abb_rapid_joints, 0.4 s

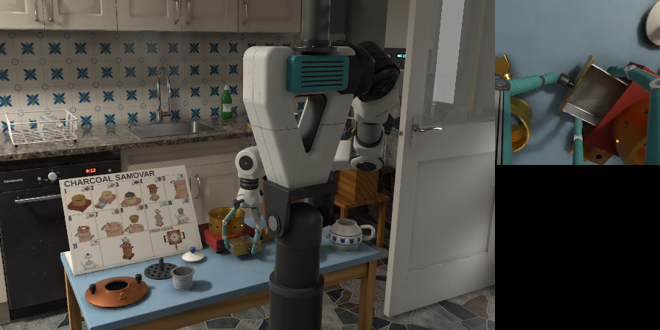R joints 35 39 -53 87 -129 83 -142, 486 -182 39, 2 2 -100, 100 -4 2, 90, tips 0 -40 199, 51 30 200, -47 29 200. Torso joints 480. Base. Camera -771 621 698, 82 -52 -25, -54 -84 1
MoveAbsJ [35.3,39.1,-52.5,87.2,-129.1,83.4,-142.0], vmax, fine, tool0;
g_MoveTo 90.2;
Set_thumb [0.0,-39.5,198.7];
Set_index [51.3,30.2,199.5];
Set_middle [-47.4,28.6,199.6];
Set_torso [480.0];
Set_base [0.0,0.0,0.0];

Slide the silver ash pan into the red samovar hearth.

MoveAbsJ [35.3,39.1,-52.5,87.4,-129.2,83.3,-141.9], vmax, fine, tool0;
g_MoveTo 94.4;
Set_thumb [0.0,-42.4,198.7];
Set_index [52.7,31.0,199.6];
Set_middle [-48.9,29.3,199.7];
Set_base [0.0,-0.1,0.0];
